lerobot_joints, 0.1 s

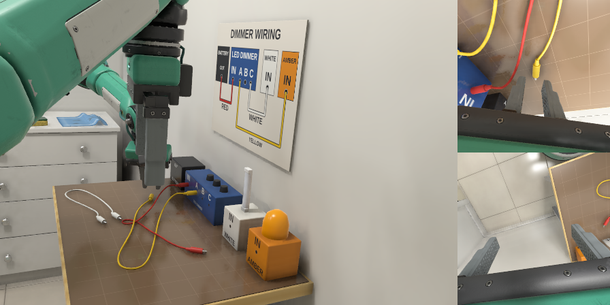R joints 60 63 -41 125 -89 115 -124, 449 -336 288, 0 0 -100, 0 100 0, 110. L joints 71 44 -95 112 -123 93 -41, 526 246 48, 14 31 -94, -93 38 -1, 26. Torso joints 664. Base. Camera 396 -806 424, 30 92 -25, 95 -29 8
{"right_j1.pos": 59.9, "right_j2.pos": 63.5, "right_j3.pos": -40.7, "right_j4.pos": 124.9, "right_j5.pos": -88.5, "right_j6.pos": 115.1, "right_j7.pos": -123.9, "right_grip.pos": 100, "left_j1.pos": 71.5, "left_j2.pos": 44.3, "left_j3.pos": -95.0, "left_j4.pos": 111.9, "left_j5.pos": -123.0, "left_j6.pos": 93.3, "left_j7.pos": -40.8, "left_grip.pos": 23, "t1.pos": 664.2, "forward.pos": 0.0, "left.pos": 0.0, "turn_left.pos": 0.0}

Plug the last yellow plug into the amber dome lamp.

{"right_j1.pos": 59.9, "right_j2.pos": 63.5, "right_j3.pos": -40.7, "right_j4.pos": 124.9, "right_j5.pos": -88.5, "right_j6.pos": 115.2, "right_j7.pos": -123.9, "right_grip.pos": 100, "left_j1.pos": 70.1, "left_j2.pos": 43.3, "left_j3.pos": -94.3, "left_j4.pos": 110.1, "left_j5.pos": -122.1, "left_j6.pos": 94.5, "left_j7.pos": -34.7, "left_grip.pos": 23, "t1.pos": 664.2, "forward.pos": 0.0, "left.pos": -0.1, "turn_left.pos": 0.0}
